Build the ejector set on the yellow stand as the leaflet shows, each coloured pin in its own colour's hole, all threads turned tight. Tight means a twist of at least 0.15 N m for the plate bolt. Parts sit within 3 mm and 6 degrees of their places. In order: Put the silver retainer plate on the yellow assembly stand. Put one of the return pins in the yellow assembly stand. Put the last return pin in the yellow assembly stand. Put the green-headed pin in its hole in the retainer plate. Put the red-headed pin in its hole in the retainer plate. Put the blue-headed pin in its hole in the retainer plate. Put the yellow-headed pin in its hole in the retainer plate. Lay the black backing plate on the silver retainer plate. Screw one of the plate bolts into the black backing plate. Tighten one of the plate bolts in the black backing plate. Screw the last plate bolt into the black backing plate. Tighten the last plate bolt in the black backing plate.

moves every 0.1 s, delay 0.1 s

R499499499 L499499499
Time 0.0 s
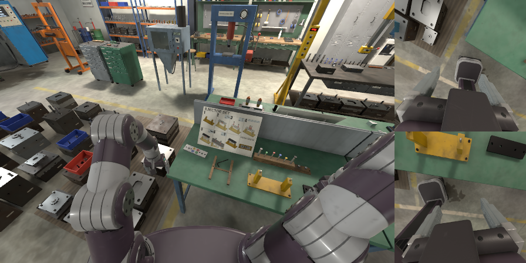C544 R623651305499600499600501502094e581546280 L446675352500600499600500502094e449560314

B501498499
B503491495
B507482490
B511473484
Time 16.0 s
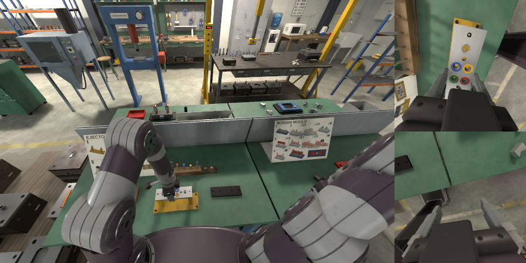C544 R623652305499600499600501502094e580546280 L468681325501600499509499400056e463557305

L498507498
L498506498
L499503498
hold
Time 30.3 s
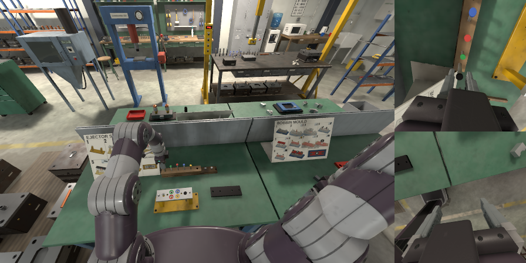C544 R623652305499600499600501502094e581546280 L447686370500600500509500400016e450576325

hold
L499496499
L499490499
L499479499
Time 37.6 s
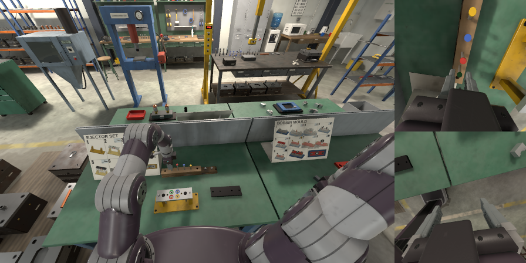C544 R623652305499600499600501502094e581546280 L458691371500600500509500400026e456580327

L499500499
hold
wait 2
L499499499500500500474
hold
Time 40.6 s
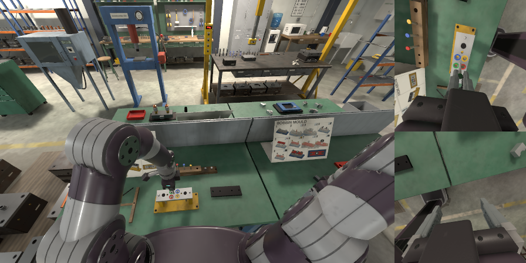C544 R623652305499600499600501502094e581546280 L470662325500600500509500400011e461545290

hold
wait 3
L496499501
L493499503
L491500505
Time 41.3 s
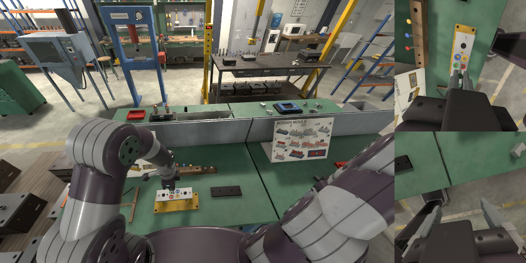C544 R623652305499600499600501502094e580546280 L469662325500600500509500400011e461545290

L490501506
L492501505
L495502503
L497504500
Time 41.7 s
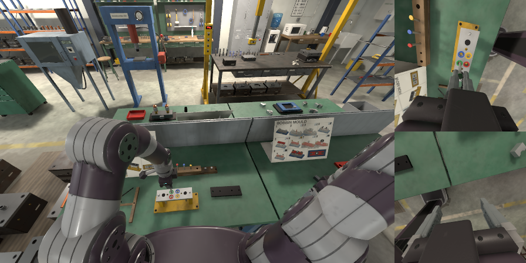C544 R623652305499600499600501502094e581546280 L466663328500600500509500400011e459546292

L498506499
L499506499
L499505499
L499503499
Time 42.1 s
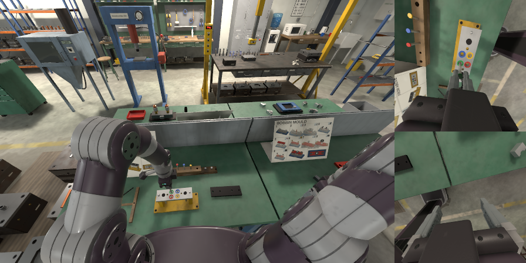C544 R623652305499600499600501502094e581546280 L466665328500600500509500400011e459547294

hold
hold
hold
L499500499
L499497499
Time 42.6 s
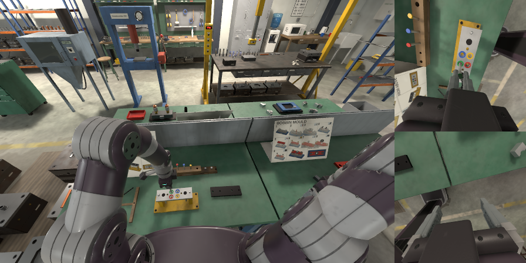C544 R623652306499600499600501502094e580546281 L466665328500600500509500400011e459547294

L501494498
L503491497
L506493494
L507495492
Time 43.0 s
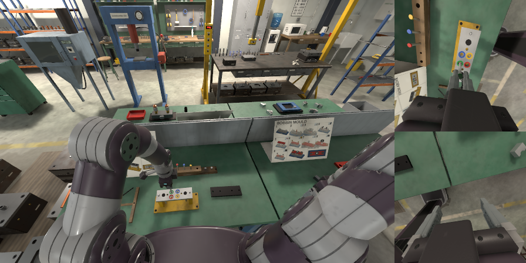C544 R623652305499600499600501502094e581546280 L466663328500600500509500400011e460546292

L506498493
L505499496
hold
L500499499
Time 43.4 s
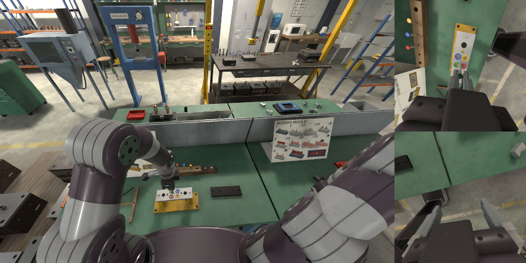C544 R623652305499600499600501502094e580546280 L469662325500600500509500400011e461545290

hold
hold
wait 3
L496500501
L493500503
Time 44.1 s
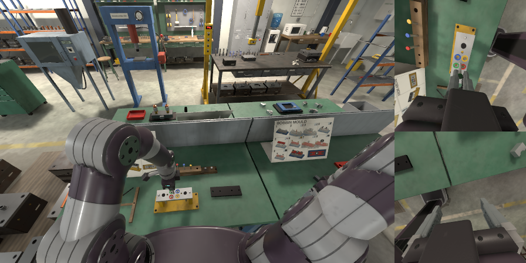C544 R623652305499600499600501502094e581546280 L470662325500600500509500400011e461545290

L492500504
L491500505
L492501504
L494503503
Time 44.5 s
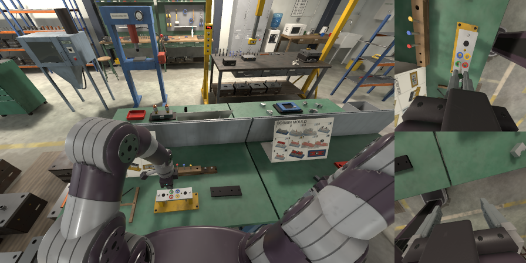C544 R623652305499600499600501502094e581546280 L467663327500600500509500400011e460546292

L497505501
L499506499
L499506499
L499505499
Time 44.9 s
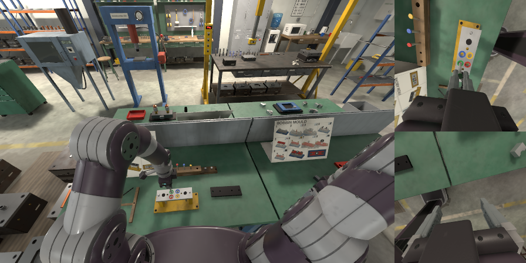C544 R623652305499600499600501502094e581546280 L466665328500600500509500400011e459547294

hold
hold
hold
L499505499
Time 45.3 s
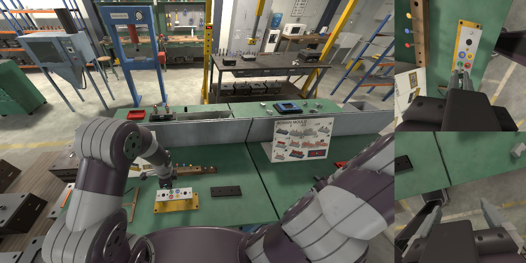C544 R623652305499600499600501502094e581546280 L466666328500600500509500400011e460548295

L499512499
L498521500
L498527500
L499527499
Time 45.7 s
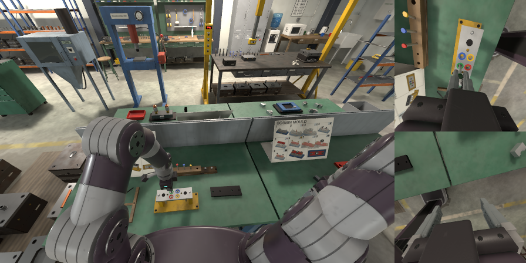C544 R623652305499600499600501502094e580546280 L466673328500600500509500400011e461553301

L499523499
L498516499
L498510499
L498504499
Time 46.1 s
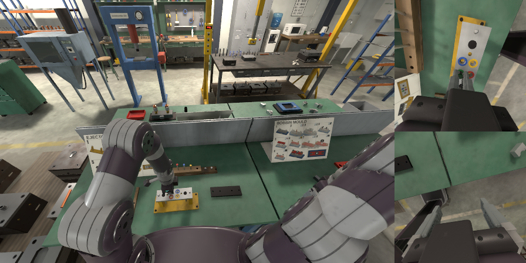C544 R623652305499600499600501502094e580546280 L466681328500600500509500400011e461558306

hold
hold
L498500499500500500515
hold
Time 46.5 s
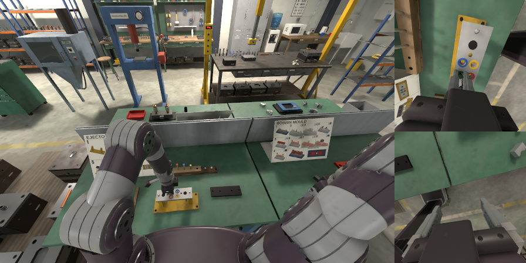C544 R623652305499600499600501502094e580546280 L466682328500600500509500400011e461559307

L499499499
hold
L499498499
L499495501
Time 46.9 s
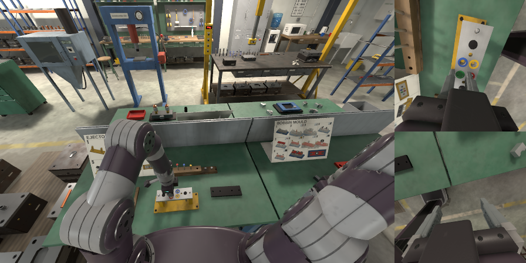C544 R623652305499600499600501502094e581546280 L466682328500600500509500400026e462559307

L499490504
L500488513
L501489524
L501493536
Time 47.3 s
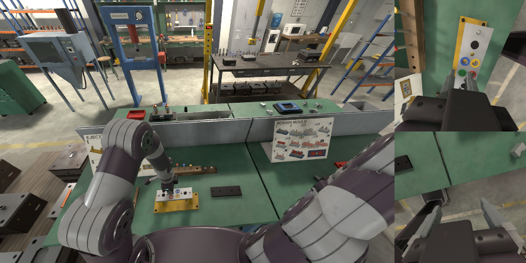C544 R623652305499600499600501502094e581546280 L466679331500600500509500400026e461557306

L502497545
L502500549
L502501549
L502501548
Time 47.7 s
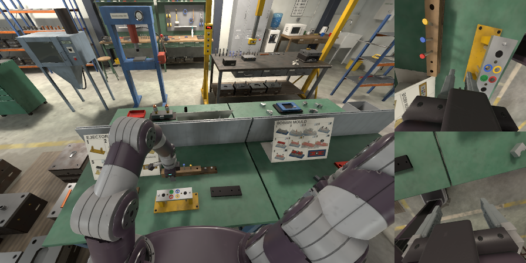C544 R623652305499600499600501502094e580546280 L467678348500600499509499400026e461561312

L502503546
L502507539
L501513530
L500518518
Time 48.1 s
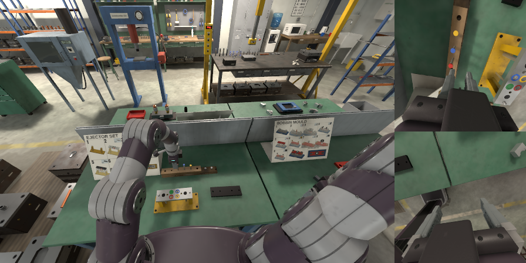C544 R623652305499600499600501502094e580546280 L468679368500600499509499400026e462571321

L500520508
L500517501
L499511499
L499505499
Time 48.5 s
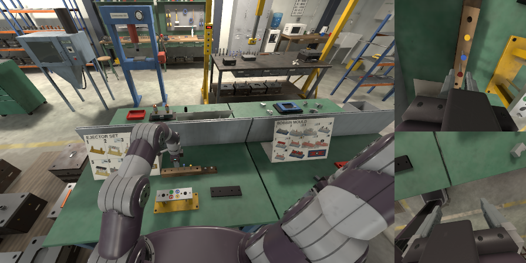C544 R623652305499600499600501502094e580546280 L468687373500600499509499400026e462579326

hold
hold
hold
hold
L499499499500500500473
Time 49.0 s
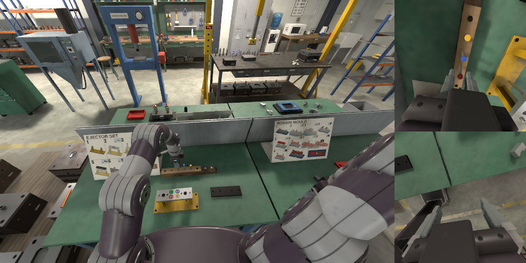C544 R623652305499600499600501502094e580546280 L468689373500600500509500400026e462580327

hold
hold
hold
L499496499
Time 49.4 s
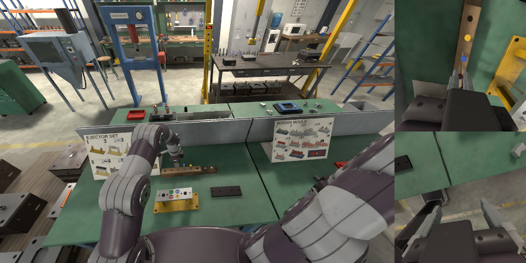C544 R623652305499600499600501502094e580546280 L468689373500600500509500400011e462580327

L499491499
L499481499
L499469499
L499460496
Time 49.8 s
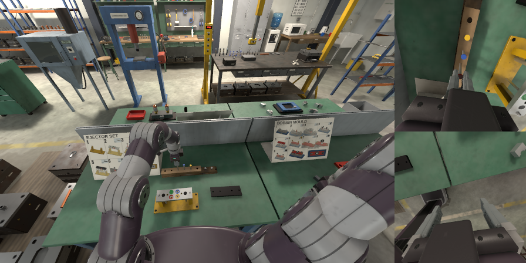C544 R623652305499600499600501502094e581546280 L468683373500600500509500400011e462577325

L499456492
L500459484
L500466473
L500475463
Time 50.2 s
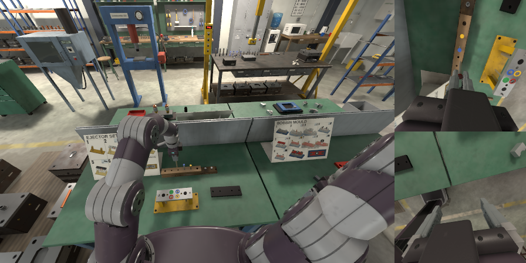C544 R623652305499600499600501502094e581546280 L468666369500600501509501400011e461565318

L500483454
L500488450
L500489448
L500490449
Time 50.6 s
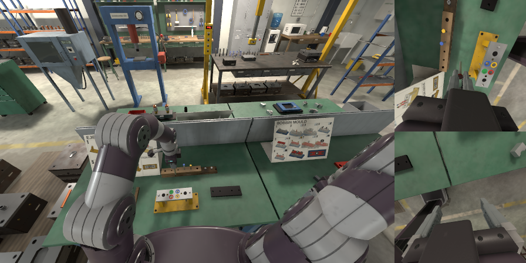C544 R623652305499600499600501502094e581546280 L469659350500600501509501400011e461553304

L501490448
L501493453
L500498460
L499504472
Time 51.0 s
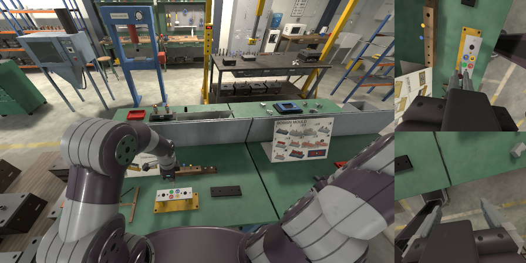C544 R623652306499600499600501502094e581546281 L470656329500600501509501400011e460544288

L499507486
L499507494
hold
hold
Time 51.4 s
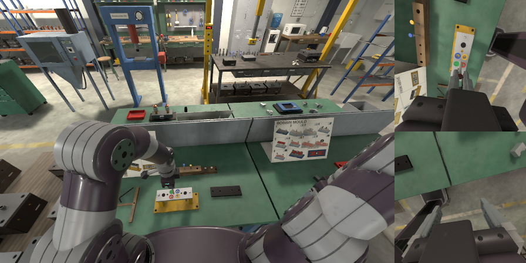C544 R623652305499600499600501502094e581546280 L470659325500600500509500400011e460544287

hold
hold
hold
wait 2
L497500497
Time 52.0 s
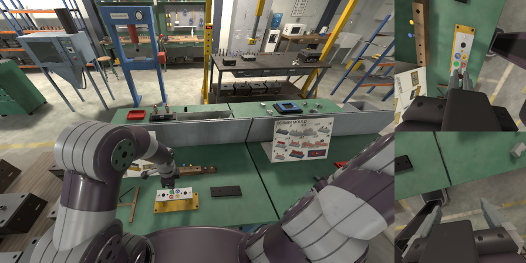C544 R623652305499600499600501502094e581546280 L470659325500600500509500400011e460544287

L495500495
L493500494
L492501493
L493502494
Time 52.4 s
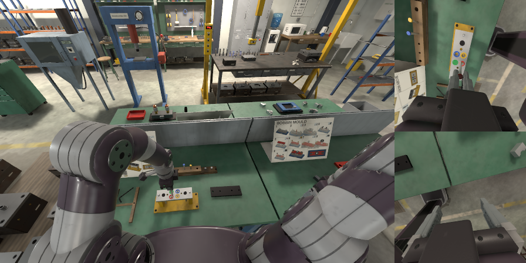C544 R623652305499600499600501502094e581546280 L468659324500600500509500400011e459544286

L495503496
L497504498
L498506499
L499506499
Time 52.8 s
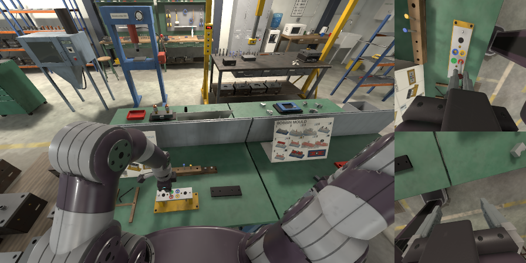C544 R623652305499600499600501502094e581546280 L466661322500600500509500400011e459544286

L499505499
L499503499
hold
hold
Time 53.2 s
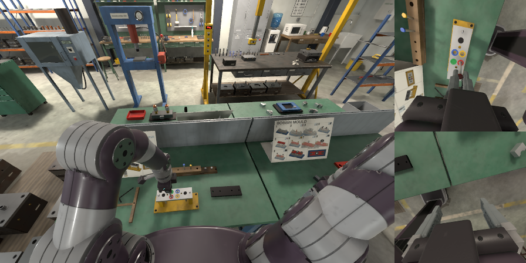C544 R623652305499600499600501502094e581546280 L466663322500600500509500400011e459545288

hold
L499506499
L499515499
L499525499
L498531499
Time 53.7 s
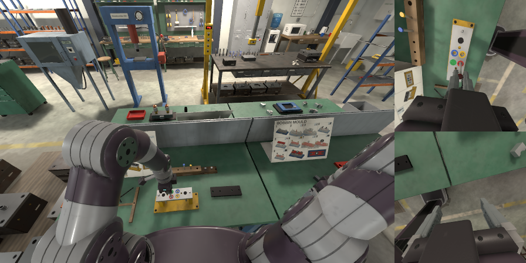C544 R623652306499600499600501502094e581546281 L466666322500600500509500400011e460547291

L498532498
L499529498
L499520498
L498512499
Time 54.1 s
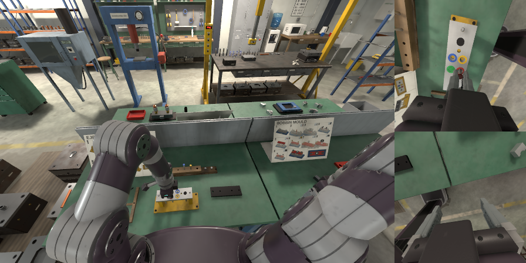C544 R623652305499600499600501502094e580546280 L466679322500600500509500400011e462555301

L498505499
hold
hold
L498500499500500500515
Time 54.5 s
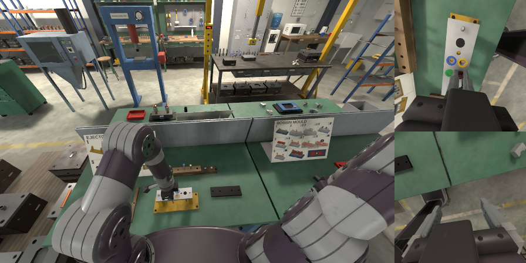C544 R623652305499600499600501502094e580546280 L466682322500600500509500400011e462558303

hold
hold
L499499499
L500498500
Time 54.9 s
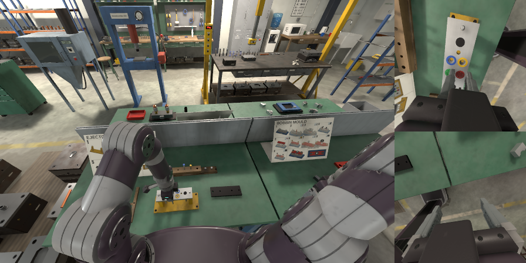C544 R623652305499600499600501502094e581546280 L466683322500600500509500400026e462558303

L500495502
L501491506
L503489517
L506489529
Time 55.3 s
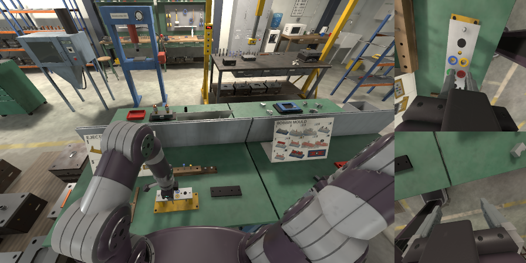C544 R623652305499600499600501502094e581546280 L467681323500600500509500400026e462557303

L509494540
L511499549
L512502554
L512503554
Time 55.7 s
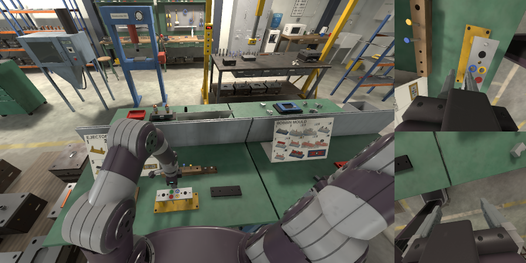C544 R623652305499600499600501502094e581546281 L470678339500600500509500400026e464559308

L513503553
L512503551
L510507546
L508513537
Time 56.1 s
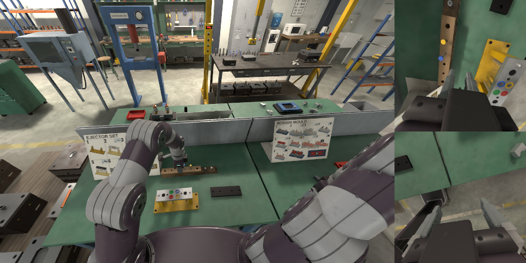C544 R623652305499600499600501502094e580546280 L475679362500600499509499400026e466569318

L505519524
L503521513
L501518504
L500513500
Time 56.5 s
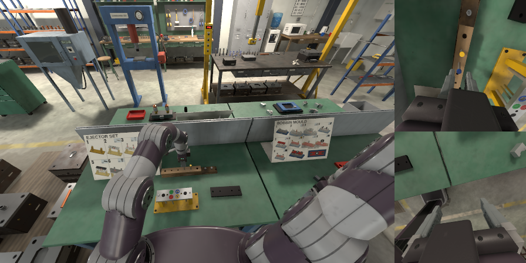C544 R623652305499600499600501502094e580546280 L478688374500600499509499400026e468581326

L499506499
L499502499
hold
hold
hold
